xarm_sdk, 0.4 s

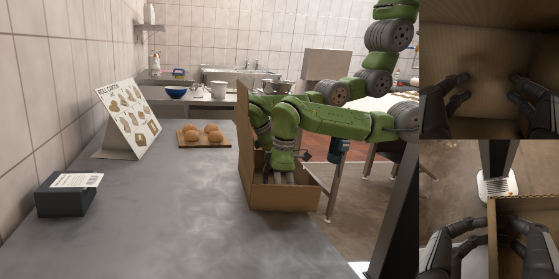R 444 -134 3, -51 5 -86, 11 99 -1, 5, tips 18 -6 126, 18 14 131, -18 14 132, -18 -6 131. L 529 46 -6, 1 0 -100, 6 100 0, 66, tips 19 41 143, 18 -41 143, -18 -41 143, -18 41 143. Base. Camera 846 730 404, -14 -93 -33, -99 13 5
right.set_servo_cartesian([444.2, -133.9, 3.3, -179.1, -30.5, 173.0])
right.set_gripper_position(31)
right.move_thumb(18.2, -6.5, 126.0)
right.move_index(18.4, 14.1, 131.3)
right.move_middle(-18.4, 14.4, 131.6)
right.move_ring(-18.4, -5.7, 131.0)
left.set_servo_cartesian([529.2, 45.7, -6.2, -179.8, 0.6, 176.5])
left.set_gripper_position(448)
left.move_thumb(18.6, 41.3, 142.6)
left.move_index(18.4, -41.2, 142.6)
left.move_middle(-18.4, -40.7, 142.7)
left.move_ring(-18.4, 41.5, 142.7)
base.move(0.0, 0.0, 0.0)

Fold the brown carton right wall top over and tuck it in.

right.set_servo_cartesian([446.0, -128.1, -4.1, -179.9, -33.6, 173.7])
right.set_gripper_position(0)
right.move_thumb(18.1, -6.4, 126.9)
right.move_index(18.4, 5.6, 123.9)
right.move_middle(-18.4, 6.1, 123.8)
right.move_ring(-18.4, 12.7, 121.4)
left.set_servo_cartesian([525.8, 46.0, -16.1, -180.1, 0.1, 176.5])
left.set_gripper_position(495)
left.move_thumb(18.6, 41.5, 142.6)
left.move_index(18.4, -47.8, 144.4)
left.move_middle(-18.4, -40.0, 142.8)
left.move_ring(-18.4, 39.9, 143.5)
base.move(-0.1, 0.2, 0.0)
